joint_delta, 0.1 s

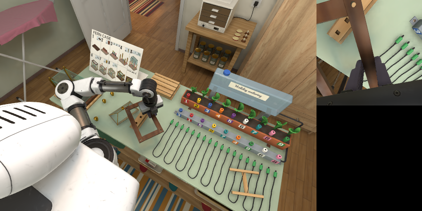R joints -67 98 72 133 -106 -94 55, 582 -17 166, 6 -4 -100, 82 -57 7, 23. Torso joints 608. Base. Camera 203 -257 916, 49 27 -83, 50 -87 1

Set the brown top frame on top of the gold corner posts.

R424489488484495474556477 T501 B500500500
